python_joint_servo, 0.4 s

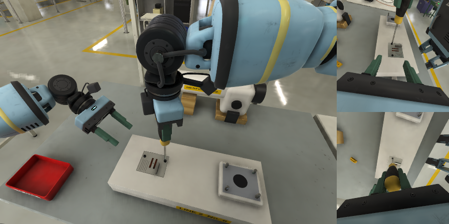R joints 129 7 -96 97 -72 84 158, 405 42 224, 1 1 -100, -94 -33 -1, 29. L joints 83 55 -69 95 132 -75 99, 447 182 138, -28 -80 -53, -95 32 0, 60. Torso joints 457. Base. Head 6 45. Camera 163 8 527, 71 7 -70, 10 -99 0
right.servo_j([2.259, 0.130, -1.676, 1.694, -1.256, 1.463, 2.762])
right.gripper.move(0.029)
left.servo_j([1.452, 0.962, -1.204, 1.650, 2.302, -1.306, 1.736])
left.gripper.move(0.060)
torso.move(0.457)
base.move(0.000, 0.000, 0.000)
head.move(0.100, 0.779)

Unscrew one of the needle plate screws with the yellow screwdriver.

right.servo_j([2.183, 0.142, -1.605, 1.697, -1.319, 1.527, 1.937])
right.gripper.move(0.000)
left.servo_j([1.453, 0.962, -1.204, 1.649, 2.302, -1.307, 1.736])
